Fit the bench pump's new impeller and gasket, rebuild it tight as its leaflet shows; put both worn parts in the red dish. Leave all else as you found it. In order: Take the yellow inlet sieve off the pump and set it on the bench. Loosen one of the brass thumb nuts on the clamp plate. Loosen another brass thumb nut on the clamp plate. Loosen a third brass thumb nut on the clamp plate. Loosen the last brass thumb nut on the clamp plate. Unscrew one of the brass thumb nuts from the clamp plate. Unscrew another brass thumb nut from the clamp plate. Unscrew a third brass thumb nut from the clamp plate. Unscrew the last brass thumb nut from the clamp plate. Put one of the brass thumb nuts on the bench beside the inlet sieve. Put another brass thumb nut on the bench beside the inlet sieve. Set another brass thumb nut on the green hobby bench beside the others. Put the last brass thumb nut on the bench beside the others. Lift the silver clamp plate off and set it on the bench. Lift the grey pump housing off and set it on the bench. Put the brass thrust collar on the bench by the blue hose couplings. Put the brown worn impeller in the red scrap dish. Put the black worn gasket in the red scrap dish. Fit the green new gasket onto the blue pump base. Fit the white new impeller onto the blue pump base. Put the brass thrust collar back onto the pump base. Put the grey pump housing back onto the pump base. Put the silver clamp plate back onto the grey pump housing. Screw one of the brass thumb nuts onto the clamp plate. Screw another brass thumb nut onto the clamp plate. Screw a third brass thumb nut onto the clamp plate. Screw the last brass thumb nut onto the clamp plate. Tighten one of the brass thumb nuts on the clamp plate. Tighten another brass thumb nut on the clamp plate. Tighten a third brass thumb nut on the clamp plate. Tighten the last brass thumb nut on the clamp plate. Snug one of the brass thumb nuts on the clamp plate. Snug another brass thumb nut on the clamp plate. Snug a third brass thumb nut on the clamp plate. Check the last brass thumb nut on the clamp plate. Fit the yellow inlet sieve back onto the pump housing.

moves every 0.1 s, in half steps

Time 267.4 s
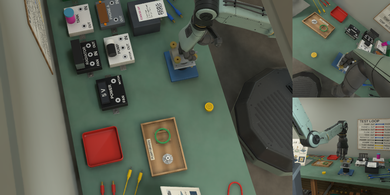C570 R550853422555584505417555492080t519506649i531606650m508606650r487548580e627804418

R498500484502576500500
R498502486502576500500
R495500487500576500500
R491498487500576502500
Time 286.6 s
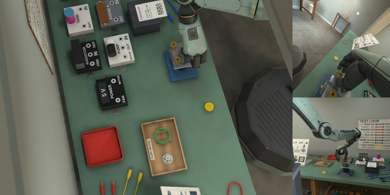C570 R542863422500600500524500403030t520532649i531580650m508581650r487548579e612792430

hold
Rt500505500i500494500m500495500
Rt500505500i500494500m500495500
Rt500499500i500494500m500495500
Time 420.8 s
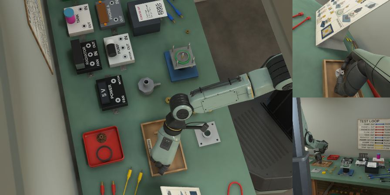C570 R517895333500600500456500410015t522532629i523581630m508552590r486548580e605809382

Ri500495500
Rt500501500i500495500
Rt500502500i500495500
Rt501503500i501495500
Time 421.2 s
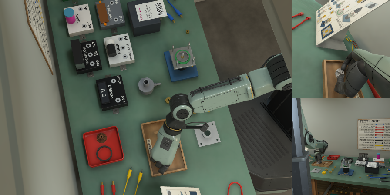C570 R517895333500600500456500410011t522534629i524575631m508552590r486548580e605809382

Rt501504500i501495500
Rt500504500i500495500
Rt500504500i500495500
Rt500499499i501494499
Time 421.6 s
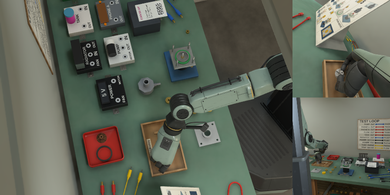C570 R517895333500600500456500410007t522536630i524572632m508552590r486548580e605809382

Rt500500499i500498499
Rt501503498i501497498m500500499r500500499
Rt501506498i501497498m500499496r500500496
Rt501506497i501495497
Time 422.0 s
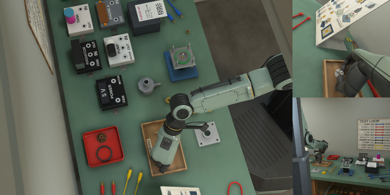C570 R517895334500600500456500410007t522536629i524571631m508552587r486549578e605809382

Rt500505498i500495498m500500496r500500496
Rt500503498i500497498m500500496r500500497
Rm500500496r500500497
Ri501496498m500500496r500501497
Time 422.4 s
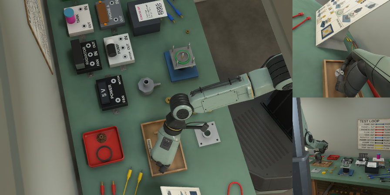C570 R517895334500600500456500410007t522536629i524572631m508552583r486549574e605809382

hold
Rm500501498r500501498
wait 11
R498498500
hold
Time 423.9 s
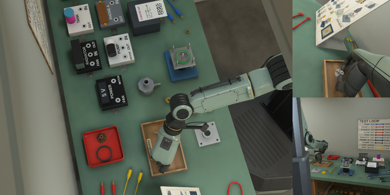C570 R517895333500600500456500410007t522536629i524572631m508553580r486550571e605809382

R500494500
R500492500
R500490500
R500486500
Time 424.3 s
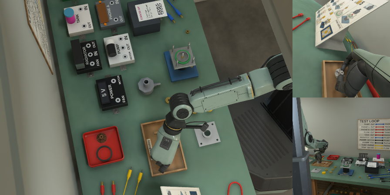C570 R517893333500600500456500410007t522536629i524572631m508553580r486550571e605809382

R502482500
R500478500
R500476500
R500478500
